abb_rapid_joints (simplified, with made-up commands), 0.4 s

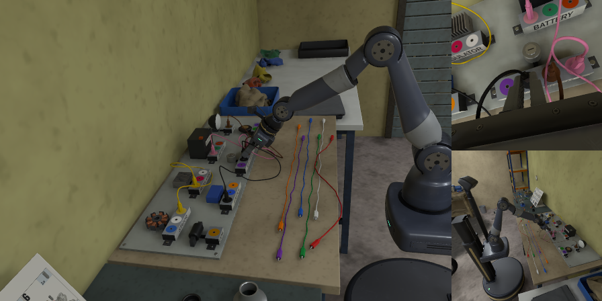R joints 5 33 87 6 20 -8, 653 -41 58, 65 -2 -76, -4 -100 -1, 12. Torso joints 392. Base. Camera 372 1089 684, 26 -85 -46, -96 -24 -11
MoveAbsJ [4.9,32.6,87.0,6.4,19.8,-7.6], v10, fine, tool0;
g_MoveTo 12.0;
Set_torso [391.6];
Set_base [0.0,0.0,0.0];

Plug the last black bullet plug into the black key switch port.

MoveAbsJ [4.8,34.0,87.4,6.9,18.0,-8.1], v30, fine, tool0;
g_MoveTo 0.3;
Set_base [-0.1,0.2,0.0];
